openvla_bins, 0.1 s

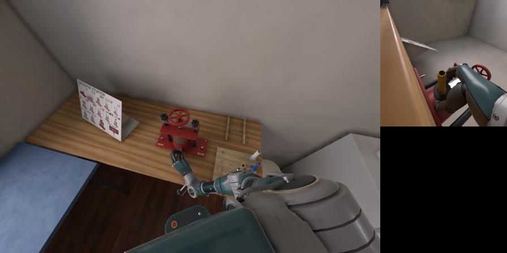R -80 178 843, -19 -56 80, -61 -57 -55, 55, tips 13 11 124, 23 81 126, 5 82 126, -9 41 58, -22 40 53. Base. Camera 838, 0 -56 -83

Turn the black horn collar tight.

128 128 128 123 146 116 149 128 128 128 128 128 128 128 128 128 128 128 131 128 128 128 128 128 128
